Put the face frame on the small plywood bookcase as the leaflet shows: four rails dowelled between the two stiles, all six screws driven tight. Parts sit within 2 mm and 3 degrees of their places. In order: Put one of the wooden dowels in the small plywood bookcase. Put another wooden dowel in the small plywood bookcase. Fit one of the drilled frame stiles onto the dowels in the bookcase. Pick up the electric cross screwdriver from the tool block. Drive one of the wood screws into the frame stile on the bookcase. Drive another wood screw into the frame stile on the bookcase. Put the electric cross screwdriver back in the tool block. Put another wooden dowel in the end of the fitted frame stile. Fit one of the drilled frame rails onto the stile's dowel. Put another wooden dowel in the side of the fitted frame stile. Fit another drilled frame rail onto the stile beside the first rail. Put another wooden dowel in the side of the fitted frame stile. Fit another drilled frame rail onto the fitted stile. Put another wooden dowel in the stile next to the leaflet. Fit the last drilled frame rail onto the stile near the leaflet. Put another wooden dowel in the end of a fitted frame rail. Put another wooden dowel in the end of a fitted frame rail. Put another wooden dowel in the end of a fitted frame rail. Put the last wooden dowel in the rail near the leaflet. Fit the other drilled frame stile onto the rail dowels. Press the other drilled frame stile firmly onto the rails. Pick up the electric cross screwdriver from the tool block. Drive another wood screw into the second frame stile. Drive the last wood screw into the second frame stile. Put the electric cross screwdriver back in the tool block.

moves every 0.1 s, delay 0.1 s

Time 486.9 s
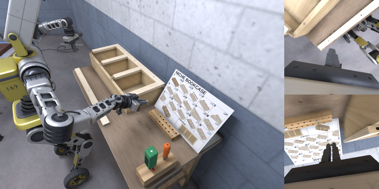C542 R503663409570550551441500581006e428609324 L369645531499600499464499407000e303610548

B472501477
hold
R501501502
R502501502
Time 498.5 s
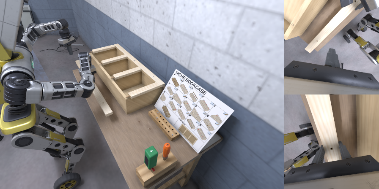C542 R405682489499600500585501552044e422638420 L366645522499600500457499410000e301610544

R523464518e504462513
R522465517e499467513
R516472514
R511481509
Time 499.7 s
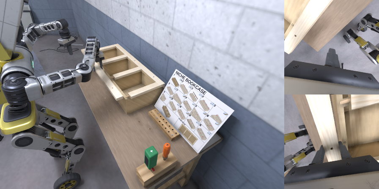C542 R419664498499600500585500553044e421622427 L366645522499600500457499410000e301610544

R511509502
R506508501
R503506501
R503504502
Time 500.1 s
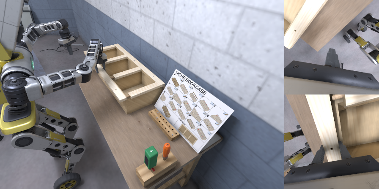C542 R423668499500600500585500553044e420623427 L366645522499600500457499410000e301610544

R503501502
R504501502
R505501502
R507501503
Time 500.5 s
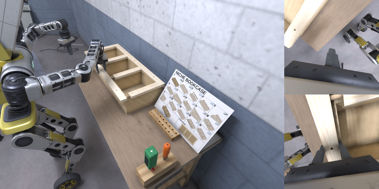C542 R424669500500600500585500553044e420623428 L366645522500600500457500410000e301610544

R508501504
R508501504
hold
hold
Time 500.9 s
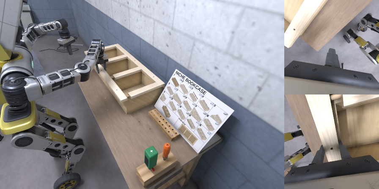C542 R424669500498600500585502553044e419623429 L366645522500600500457500410000e301610544

R503501501
R500501499
R499501498
hold
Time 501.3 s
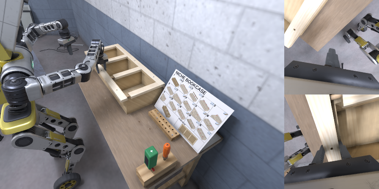C542 R424669500500600500585500553044e420623428 L366645522499600500457499410000e301610544

hold
hold
R499500499
R498500498
R499500498
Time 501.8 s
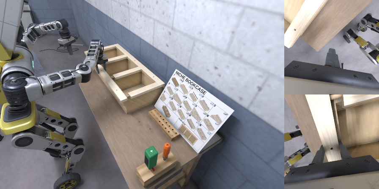C542 R424669500500600501585499553044e420624428 L366645522499600500457499410000e301610544

R500500498
hold
hold
hold
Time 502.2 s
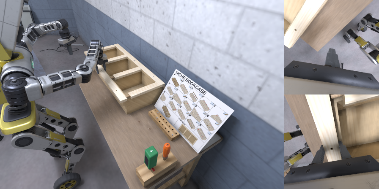C542 R424669499500600500585499553044e421624427 L366645522499600500457499410000e301610544

R501501500
hold
R502501501
R504501502
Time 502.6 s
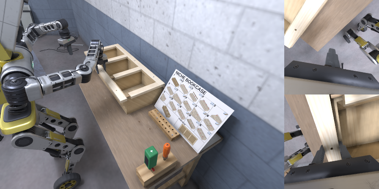C542 R424669499500600500585500553044e421624427 L366645522500600500457499410000e301610544

R504501502
R504501502
R504501503
R504501502
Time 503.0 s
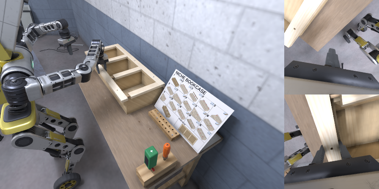C542 R425669500500600500585500553044e420623428 L366645522500600500457499410000e301610544

R505501502
hold
hold
R501501500
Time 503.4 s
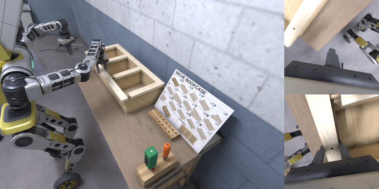C542 R425669500500600500585500553044e419623429 L366645522500600500457500410000e301610544

R498501498
R498501497
hold
hold
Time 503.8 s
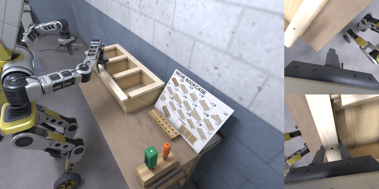C542 R425669500501600501585499553044e420623428 L366645522499600499457499410000e301610544

R500499500500500500500
hold
hold
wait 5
R500499500500500500520 L500500500500500500540
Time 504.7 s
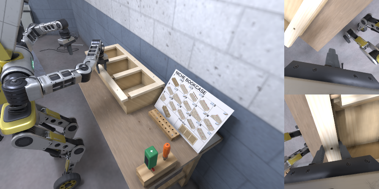C542 R425669500501600501585499553044e420623428 L366645522499600500457499410000e301610544

R500500500 L500500500500500500540
L500500500500500500540
L500500500500500500540
L500500500500500500533
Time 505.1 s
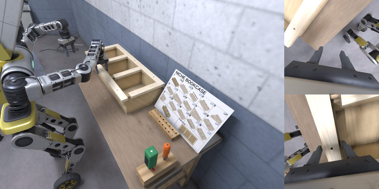C542 R425669500500600501585499553064e420623428 L366645522499600500457499410070e301610544

hold
hold
R499495499 L503500500500503501500
R498487498 L508500501500509501500
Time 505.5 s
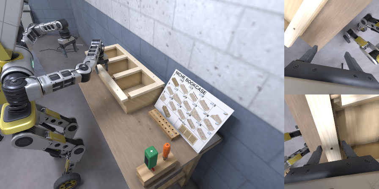C542 R425669500501600500585499553064e420623428 L366645522499600500457499410088e301610544

R496478495499503502500 L517500501499517503500
R493470491498509505500e506484496 L526500502498526504500
R490474485498516507500e513482491 L531500502497532505500
R485484479496522510500e517489483 L533500502497535505500e541492500
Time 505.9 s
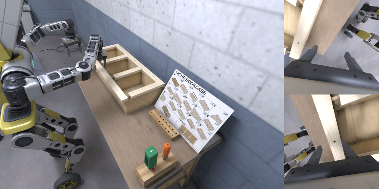C542 R423658497496600499589504545064e421619427 L375645523494600498431495427088e310610546

R485493478496522510500e515496484 L533500503496535505500e536482496
R488497484496517508500e511499486 L532499503495533504500e535478494
R493499491497509505500 L526500502496527504500e529480493
R497499497499503502500 L519500502498519502500e521487494
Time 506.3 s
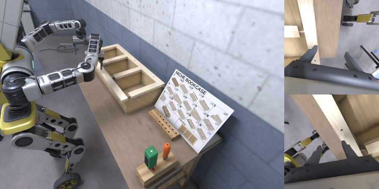C542 R417655489483598497597517518064e428616420 L389645524485599497406484470088e327605544

R499500499 L510500501499511501500
hold
L500500501
hold
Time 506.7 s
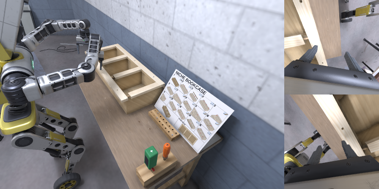C542 R417655488482598497597518517064e428616420 L393645525482598497403482484088e333601543

hold
B504500505
B513500519
B524501537
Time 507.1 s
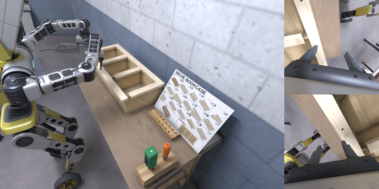C542 R417655490482598497597518518064e429616420 L392644526483598497403483483088e333601543

R500501502 B534502552
L499501501 B541502560
B542502561
B538502556
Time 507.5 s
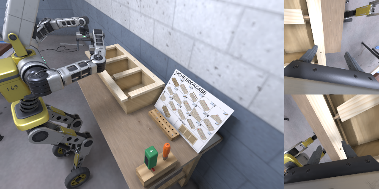C542 R417655512483598494593518533064e438616442 L387645543483598495407483467088e326601549

B530501545
B519501529
L501499499 B507500513
R501499498 B500500513
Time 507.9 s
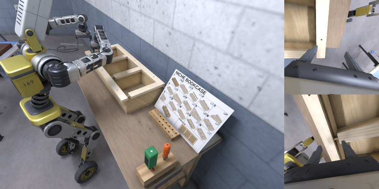C542 R415656528484598491588518544064e445616464 L381645555484598492412482457088e319601555

R500499499 B498500525
B499500534
B500500530
B500500515
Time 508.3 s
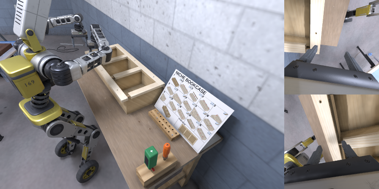C542 R407655531485598490584518550064e443616470 L371645556485598491415482450088e311601552

R502500499
hold
hold
L500500500
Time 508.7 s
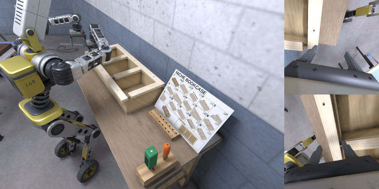C542 R406655532485598490584518552064e442616472 L370645556485598491416482449088e308601551

hold
hold
R499500501500500500524 L507505504
R498499502 L515510509
R498499503 L525518514
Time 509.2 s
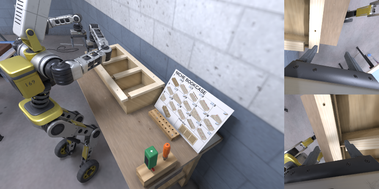C542 R405655532485598490584518552088e442616473 L372646558485598491416482449088e309602551

R499499503501499499500 L532522518500499500500
L528520516
R499500500500500500500 L519513511
R499500500 L509506506
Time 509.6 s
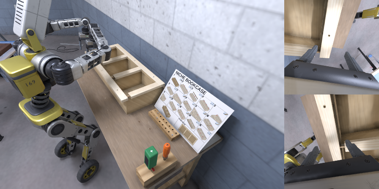C542 R405655533486599491583517552088e441616473 L383654564484598490416481448088e321605552

L503502502
hold
hold
hold
hold
